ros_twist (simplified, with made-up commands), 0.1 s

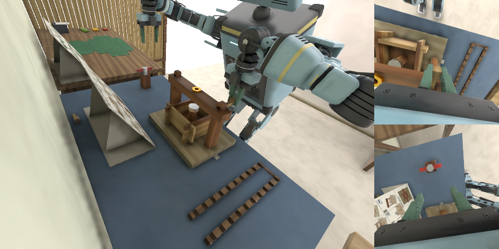R 424 -406 296, 0 0 -100, -100 0 0, 64. L 377 171 241, 0 1 -100, -1 100 1, 19. Base. Camera 869 482 567, -51 -57 -65, -80 59 11

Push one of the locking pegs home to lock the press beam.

right_twist: {linear: {x: 0.000, y: 0.000, z: 0.000}, angular: {x: 0.00, y: 0.00, z: 0.00}}
right_gripper: {position: 0.064}
left_twist: {linear: {x: 0.025, y: 0.000, z: -0.001}, angular: {x: 0.00, y: 0.00, z: 0.00}}
left_gripper: {position: 0.000}
cmd_vel: {linear: {x: 0.000, y: 0.000}, angular: {z: 0.00}}
